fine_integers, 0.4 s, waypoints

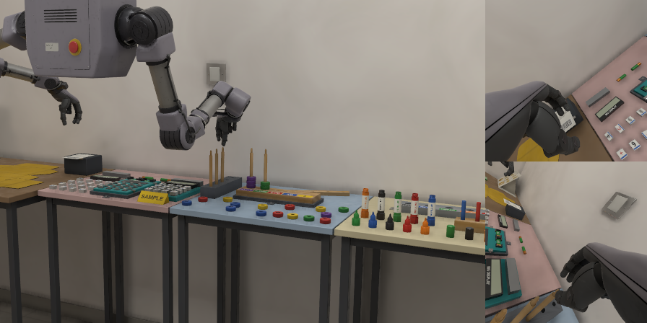R 561 -164 199, 20 20 -96, 68 68 29, 24, tips 15 27 124, 22 67 125, 5 66 125, -11 40 66, -27 38 60. L 439 462 243, 0 0 -100, -100 0 0, 48, tips 15 -15 124, 23 -78 125, 5 -78 125, -11 -40 66, -27 -38 59. Base. Camera -1507 -1339 526, 87 46 -17, 47 -88 1
56080,-16370,19916,11535,27740,4075,2425,1502,2720,12442,2221,6652,12520,500,6638,12548,-1130,3999,6594,-2704,3763,5978,43895,46195,24326,22164,-22236,3,4814,1466,-1481,12407,2330,-7794,12502,500,-7796,12499,-1133,-4029,6589,-2710,-3786,5920,0,0,0

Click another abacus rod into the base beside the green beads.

56381,-16369,19211,11657,27702,4072,2270,1502,2920,12442,2230,6720,12530,500,6538,12548,-1129,4031,6592,-2706,3762,5996,43954,46239,24319,22210,-22123,-19,4800,1504,-1464,12405,2326,-7798,12499,500,-7777,12506,-1139,-4028,6599,-2717,-3784,5928,17,-15,13
